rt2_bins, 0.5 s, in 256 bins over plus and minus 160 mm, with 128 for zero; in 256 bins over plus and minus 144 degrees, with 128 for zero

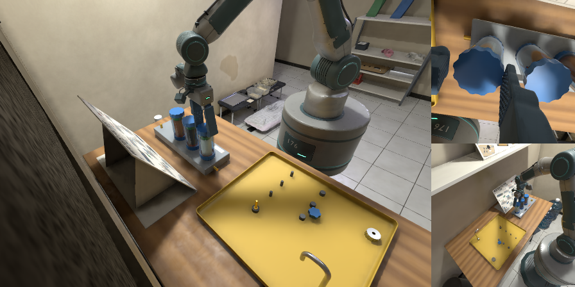R 533 -176 164, 0 0 -100, -5 -100 0, 63. Base. Camera 857 328 569, -47 -61 -64, -77 63 -4

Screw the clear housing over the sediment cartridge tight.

0 145 133 128 128 128 167 77 128 128 128
